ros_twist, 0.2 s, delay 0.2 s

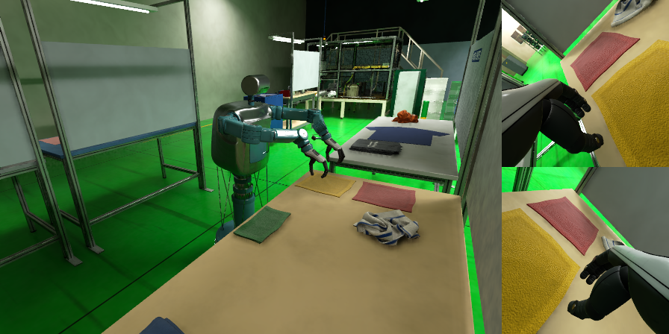R 596 -124 902, 0 0 -100, 100 0 0, 43, tips 15 18 124, 21 76 125, 4 76 125. L 596 125 903, 0 0 -100, -100 0 0, 43, tips 15 -18 124, 21 -76 125, 4 -76 125. Base. Camera 1079 -1410 1435, -55 77 -34, 82 57 -3

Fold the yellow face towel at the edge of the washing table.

right_twist: {linear: {x: -0.004, y: 0.039, z: -0.118}, angular: {x: 0.00, y: 0.00, z: -0.11}}
right_gripper: {position: 0.043}
right_thumb: {thumb_x: 0.000, thumb_y: 0.000, thumb_z: 0.000}
right_index: {index_x: 0.000, index_y: 0.000, index_z: 0.000}
right_middle: {middle_x: 0.000, middle_y: 0.000, middle_z: 0.000}
left_twist: {linear: {x: 0.020, y: -0.042, z: -0.118}, angular: {x: 0.00, y: 0.00, z: -0.12}}
left_gripper: {position: 0.043}
left_thumb: {thumb_x: 0.000, thumb_y: 0.000, thumb_z: 0.000}
left_index: {index_x: 0.000, index_y: 0.000, index_z: 0.000}
left_middle: {middle_x: 0.000, middle_y: 0.000, middle_z: 0.000}
cmd_vel: {linear: {x: 0.000, y: 0.000}, angular: {z: 0.00}}
